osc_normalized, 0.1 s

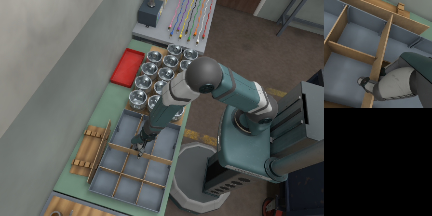R 452 180 69, -39 29 -87, 84 -27 -47, 0, tips 46 45 119, 16 33 109, 5 43 114. Base. Camera 390 491 1069, 3 -51 -86, -96 -27 12

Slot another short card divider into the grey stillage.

[0.003, 0.000, -0.016, 0.001, -0.018, -0.005, 1.00, 0.000, 0.000, 0.000, 0.000, 0.000, 0.000, 0.000, 0.000, 0.000, 0.000, 0.000, 0.000]
